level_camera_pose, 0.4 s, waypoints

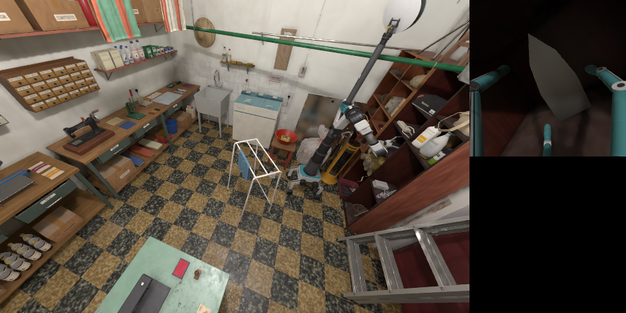R 1944 1046 1365, 100 -1 -1, 0 87 -50, 160, tips 0 -86 200, 75 43 200, -75 43 200. Base. Camera 2116, 3 70 71, 100 -5 0
R986762591600499499500587450160t500500500i500500500m500500500 B500500500

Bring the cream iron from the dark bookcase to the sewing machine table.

R996761589600501499499587450160t500501500
